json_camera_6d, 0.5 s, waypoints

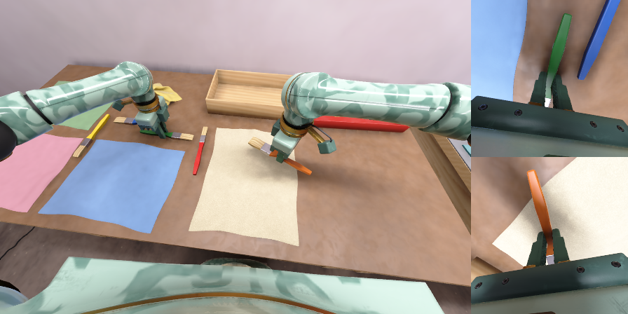R 135 -3 492, 1 54 84, -60 68 -43, 12. L -259 -86 608, -1 54 84, 14 -83 54, 12. Base. Camera 479, 0 -54 -84
{"right": {"position": [0.135, -0.003, 0.492], "rotation": [0.800, 0.500, -0.331, -0.600, 0.677, -0.426], "gripper": 0.012}, "left": {"position": [-0.259, -0.086, 0.608], "rotation": [-0.990, -0.126, 0.069, 0.144, -0.829, 0.541], "gripper": 0.012}, "base": [0.000, 0.000, 0.000]}

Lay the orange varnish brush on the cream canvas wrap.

{"right": {"position": [0.097, -0.017, 0.518], "rotation": [0.961, 0.226, -0.159, -0.276, 0.814, -0.512], "gripper": 0.009}, "left": {"position": [-0.259, -0.085, 0.609], "rotation": [-0.990, -0.127, 0.069, 0.144, -0.830, 0.539], "gripper": 0.009}, "base": [0.000, 0.000, 0.000]}
